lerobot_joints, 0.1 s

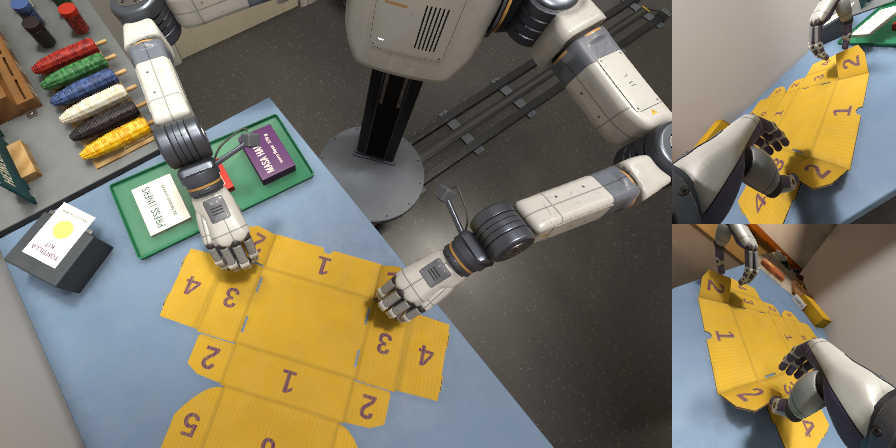R joints 71 58 -72 101 81 -44 -2, 608 -200 879, 17 14 -98, 72 66 22, 41, tips 14 18 124, 21 74 125, 4 74 125, -12 75 122, -27 77 109. L joints 82 47 -87 101 72 -40 16, 612 101 878, 16 -15 -98, -70 68 -22, 43, tips 13 -17 124, 21 -74 125, 4 -75 126, -13 -75 122, -27 -77 109. Torso joints 587. Base. Camera 766 -9 1537, -36 -5 -93, -26 96 5
{"right_j1.pos": 71.0, "right_j2.pos": 57.9, "right_j3.pos": -72.0, "right_j4.pos": 100.8, "right_j5.pos": 81.5, "right_j6.pos": -43.9, "right_j7.pos": -1.9, "right_grip.pos": 43, "right_thumb_x.pos": 13.6, "right_thumb_y.pos": 18.2, "right_thumb_z.pos": 124.1, "right_index_x.pos": 21.0, "right_index_y.pos": 74.0, "right_index_z.pos": 125.3, "right_middle_x.pos": 3.9, "right_middle_y.pos": 74.3, "right_middle_z.pos": 125.5, "right_ring_x.pos": -12.2, "right_ring_y.pos": 75.1, "right_ring_z.pos": 121.9, "right_little_x.pos": -27.4, "right_little_y.pos": 76.8, "right_little_z.pos": 109.1, "left_j1.pos": 82.4, "left_j2.pos": 46.6, "left_j3.pos": -87.1, "left_j4.pos": 100.7, "left_j5.pos": 72.1, "left_j6.pos": -39.9, "left_j7.pos": 15.6, "left_grip.pos": 45, "left_thumb_x.pos": 12.8, "left_thumb_y.pos": -16.7, "left_thumb_z.pos": 124.5, "left_index_x.pos": 21.2, "left_index_y.pos": -74.4, "left_index_z.pos": 125.2, "left_middle_x.pos": 3.9, "left_middle_y.pos": -74.6, "left_middle_z.pos": 125.7, "left_ring_x.pos": -12.7, "left_ring_y.pos": -75.0, "left_ring_z.pos": 121.8, "left_little_x.pos": -27.2, "left_little_y.pos": -76.7, "left_little_z.pos": 108.9, "t1.pos": 587.2, "forward.pos": 0.0, "left.pos": 0.0, "turn_left.pos": 0.0}

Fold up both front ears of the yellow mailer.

{"right_j1.pos": 71.8, "right_j2.pos": 56.6, "right_j3.pos": -71.7, "right_j4.pos": 100.9, "right_j5.pos": 80.8, "right_j6.pos": -44.8, "right_j7.pos": 0.3, "right_grip.pos": 30, "right_thumb_x.pos": 23.9, "right_thumb_y.pos": 31.1, "right_thumb_z.pos": 122.2, "right_index_x.pos": 21.0, "right_index_y.pos": 73.9, "right_index_z.pos": 125.0, "right_middle_x.pos": 3.9, "right_middle_y.pos": 74.3, "right_middle_z.pos": 125.5, "right_ring_x.pos": -12.2, "right_ring_y.pos": 75.0, "right_ring_z.pos": 121.8, "right_little_x.pos": -27.3, "right_little_y.pos": 76.5, "right_little_z.pos": 109.1, "left_j1.pos": 83.0, "left_j2.pos": 45.1, "left_j3.pos": -86.5, "left_j4.pos": 100.5, "left_j5.pos": 71.9, "left_j6.pos": -40.9, "left_j7.pos": 17.4, "left_grip.pos": 30, "left_thumb_x.pos": 24.8, "left_thumb_y.pos": -30.7, "left_thumb_z.pos": 122.5, "left_index_x.pos": 21.1, "left_index_y.pos": -74.3, "left_index_z.pos": 126.0, "left_middle_x.pos": 3.9, "left_middle_y.pos": -74.6, "left_middle_z.pos": 125.7, "left_ring_x.pos": -12.7, "left_ring_y.pos": -75.3, "left_ring_z.pos": 121.7, "left_little_x.pos": -27.0, "left_little_y.pos": -77.2, "left_little_z.pos": 108.8, "t1.pos": 586.4, "forward.pos": 0.0, "left.pos": 0.0, "turn_left.pos": 0.0}
